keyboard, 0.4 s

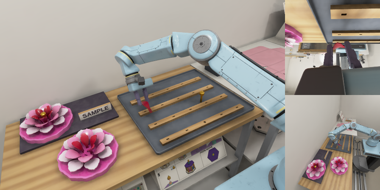R -48 521 664, 23 83 -51, 81 13 58, 29. Base. Camera 615, -5 59 81, 100 8 0

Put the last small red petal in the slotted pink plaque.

> a15 r12 s17 k3 q12 j10 x10
